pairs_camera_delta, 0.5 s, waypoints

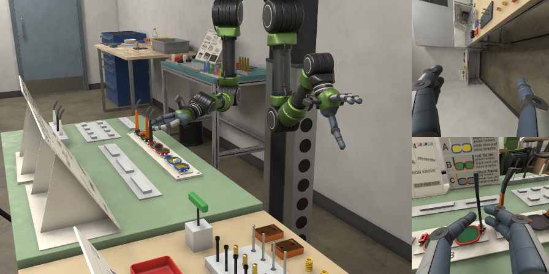R -188 -39 1703, -91 35 -20, -31 -29 91, 13, tips 0 -16 146, 12 15 147, -12 15 147. L 396 -39 1257, 23 57 -79, -6 82 57, 126, tips 0 75 145, 12 -74 147, -12 -74 147. Base. Camera 1429, -2 -95 -30

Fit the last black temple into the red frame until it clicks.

R: position x=+3 y=-84 z=+46 rotation rx=-0.4 ry=-0.6 rz=+0.1 grip=-2 thumb thumb_x=+0 thumb_y=+0 thumb_z=+0 index index_x=+0 index_y=-1 index_z=+0 middle middle_x=+0 middle_y=-1 middle_z=+0 | L: position x=+0 y=+0 z=+0 index index_x=+0 index_y=+0 index_z=+0 middle middle_x=+0 middle_y=+0 middle_z=+0 | base forward=+0 left=+0 turn_left=+0.0
